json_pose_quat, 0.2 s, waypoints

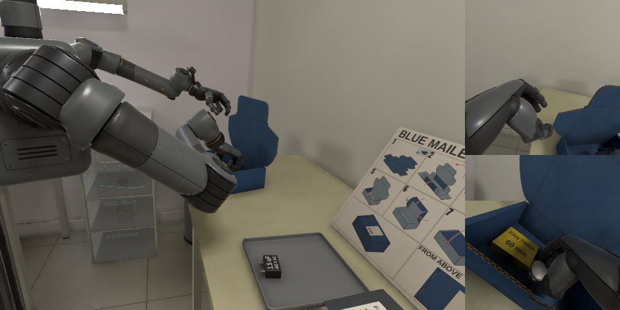R 563 65 21, 0 1 -100, 100 -4 0, 39, tips 16 17 124, 26 75 125, 6 70 125, -13 42 57. L 659 280 201, 6 -74 -67, -100 -8 0, 35, tips 17 -21 123, 26 -72 125, 6 -72 125, -13 -40 67. Base. Camera 74 -711 407, 52 79 -32, 84 -53 4
{"right": {"position": [0.563, 0.065, 0.021], "rotation": [0.004, -0.722, -0.691, -0.001], "gripper": 0.039, "thumb": [0.016, 0.017, 0.124], "index": [0.026, 0.075, 0.125], "middle": [0.006, 0.070, 0.125], "ring": [-0.013, 0.042, 0.057]}, "left": {"position": [0.659, 0.280, 0.201], "rotation": [0.276, 0.673, -0.618, 0.297], "gripper": 0.035, "thumb": [0.017, -0.021, 0.123], "index": [0.026, -0.072, 0.125], "middle": [0.006, -0.072, 0.125], "ring": [-0.013, -0.040, 0.067]}, "base": [0.000, 0.000, 0.000]}

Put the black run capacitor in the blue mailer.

{"right": {"gripper": 0.065, "thumb": [0.016, 0.003, 0.124], "index": [0.027, 0.089, 0.125], "middle": [0.006, 0.089, 0.125], "ring": [-0.013, 0.040, 0.063]}, "left": {"index": [0.025, -0.072, 0.125]}}
